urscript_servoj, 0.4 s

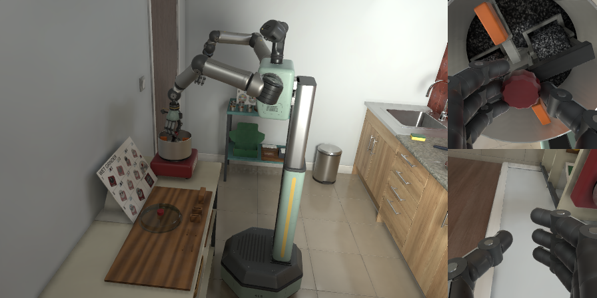R joints 141 62 -130 103 -76 17 22, 554 -395 467, 27 9 -96, -28 96 1, 19, tips 0 -19 145, 23 17 147, 0 18 147, -23 17 146. L joints 108 -6 -137 71 -48 31 -122, 604 1 247, 0 1 -100, -39 -92 -1, 34, tips 0 25 145, 23 -21 146, 0 -26 147, -23 -19 146. Torso joints 876. Base. Camera 55 1762 1016, 13 -90 -43, -99 -16 5
servoj([2.4527, 1.0812, -2.2606, 1.7997, -1.3191, 0.3006, 0.3897]) # right
rq_move(216) # right
set_thumb([0.000, -0.019, 0.145]) # right
set_index([0.023, 0.017, 0.147]) # right
set_middle([0.000, 0.018, 0.147]) # right
set_ring([-0.023, 0.017, 0.146]) # right
servoj([1.8838, -0.0964, -2.3891, 1.2439, -0.8309, 0.5417, -2.1232]) # left
rq_move(187) # left
set_thumb([0.000, 0.025, 0.145]) # left
set_index([0.023, -0.021, 0.146]) # left
set_middle([0.000, -0.026, 0.147]) # left
set_ring([-0.023, -0.019, 0.146]) # left
set_torso([0.876])
set_base([0.000, 0.000, 0.0000])

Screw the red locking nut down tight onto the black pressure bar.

servoj([2.4509, 1.0800, -2.2610, 1.7981, -1.3179, 0.3007, 0.3895]) # right
servoj([1.9535, -0.1580, -2.5431, 1.2847, -0.6266, 0.6119, -2.8012]) # left
rq_move(186) # left
set_index([0.023, -0.022, 0.146]) # left
set_ring([-0.023, -0.020, 0.146]) # left
set_base([0.000, 0.000, -0.0001])
